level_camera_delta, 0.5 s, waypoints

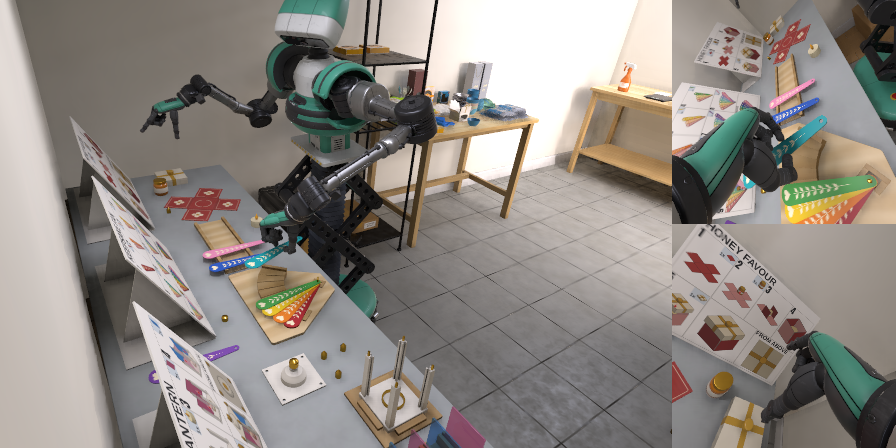R -594 539 1553, -28 95 -12, -84 -30 -45, 72, tips 15 -12 123, 15 106 124, 6 44 75, -10 40 67, -21 39 59. L -109 634 974, -8 99 -9, 76 0 -65, 12, tips 18 -27 107, 18 -64 108, 6 -45 63, -10 -42 56, -22 -41 51. Base. Camera 747, 3 49 87, 100 -6 0

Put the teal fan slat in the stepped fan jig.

R500500500500500500499t500500500i500500500m500499500r500500500l500500500 L535565472505545496488t499490495i502511495m500500500r500499499l501501501 B500500500
